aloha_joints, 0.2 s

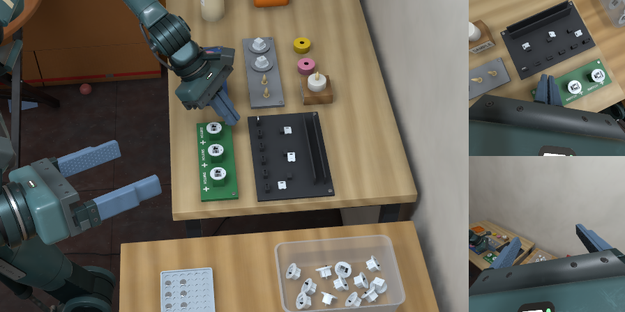R joints 55 74 -11 140 -104 50 15, 401 -185 1281, 81 58 -7, 56 -74 37, 110. L joints 80 77 -101 120 -125 46 28, 460 309 866, 52 -14 -84, -45 -89 -13, 2. Torso joints 375. Base. Camera 592 -748 1946, -8 66 -75, 100 9 -3
[1.395, 1.349, -1.759, 2.099, -2.174, 0.810, 0.481, 0.02, 0.962, 1.293, -0.190, 2.444, -1.820, 0.876, 0.255, 1.00, 0.375, 0.000, 0.000, 0.000]

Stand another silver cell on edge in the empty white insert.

[1.299, 1.289, -1.689, 2.227, -2.470, 1.108, 1.012, 0.00, 0.966, 1.291, -0.192, 2.442, -1.818, 0.879, 0.254, 1.00, 0.374, 0.000, 0.000, 0.000]
